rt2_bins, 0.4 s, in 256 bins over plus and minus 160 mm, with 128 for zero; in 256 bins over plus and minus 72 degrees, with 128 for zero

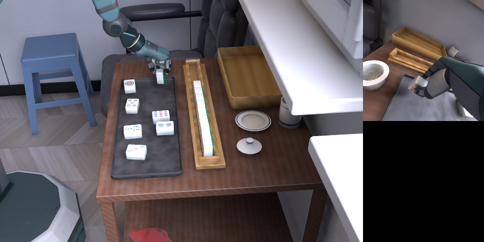R 599 246 70, -1 28 -96, 100 2 0, 11, tips 15 28 125, 16 65 126, 7 44 66. Camera 930 -972 779, -17 79 -59, 98 19 -3

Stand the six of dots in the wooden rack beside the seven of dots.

0 189 125 135 113 127 143 255 128 128 128 128 128 128 128 128 128
